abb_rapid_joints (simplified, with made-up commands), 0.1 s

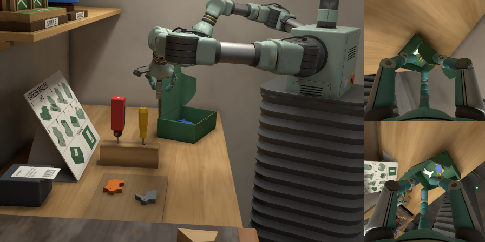R joints 106 40 -92 89 -99 84 1, 594 -144 1163, 25 38 -89, -86 -34 -38, 22, tips 0 -20 147, 17 10 146, -16 9 146. L joints 95 47 -95 101 -100 66 28, 567 149 1066, 26 -46 -85, 95 -3 31, 40, tips 0 29 146, 24 -14 145, -24 -14 145. Torso joints 426. Base. Camera -312 1636 1438, 45 -85 -27, -88 -48 5
T_ROB_R: MoveAbsJ [105.6,39.6,-92.2,89.0,-99.2,84.1,0.8], v10, fine, tool0;
T_ROB_R: g_MoveTo 22.3;
T_ROB_R: Set_thumb [0.0,-19.6,146.7];
T_ROB_R: Set_index [16.5,9.6,146.5];
T_ROB_R: Set_middle [-16.3,9.4,146.2];
T_ROB_L: MoveAbsJ [95.4,47.0,-94.7,100.7,-100.4,66.2,27.9], v10, fine, tool0;
T_ROB_L: g_MoveTo 39.6;
T_ROB_L: Set_thumb [0.0,28.9,145.8];
T_ROB_L: Set_index [23.7,-13.5,145.4];
T_ROB_L: Set_middle [-23.5,-13.7,145.4];
Set_torso [426.4];
Set_base [0.0,0.0,0.0];

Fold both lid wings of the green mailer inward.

T_ROB_R: MoveAbsJ [99.6,46.9,-89.6,90.8,-95.0,81.3,6.8], v300, fine, tool0;
T_ROB_R: g_MoveTo 30.9;
T_ROB_R: Set_thumb [0.0,-24.3,146.7];
T_ROB_R: Set_index [20.9,12.3,146.4];
T_ROB_R: Set_middle [-20.6,12.0,146.3];
T_ROB_L: MoveAbsJ [97.0,47.3,-93.2,98.5,-96.3,68.9,21.2], v150, fine, tool0;
T_ROB_L: g_MoveTo 34.0;
T_ROB_L: Set_thumb [0.0,26.7,145.9];
T_ROB_L: Set_index [22.5,-13.0,145.4];
T_ROB_L: Set_middle [-22.3,-13.2,145.5];
